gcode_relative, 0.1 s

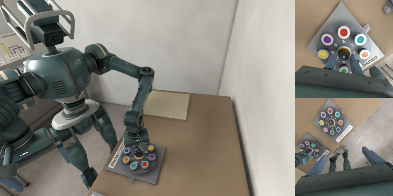R 477 -271 1165, 0 0 -100, -18 -98 0, 110. L 492 45 925, 0 0 -100, -58 -82 0, 38. Base. Camera 866 -233 1542, -58 59 -56, 75 66 -9

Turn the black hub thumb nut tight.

T2 G91 G1 X-0.2 Y-0.7 Z0.6 A-0.1 B-0.5 C5.9 S38.0
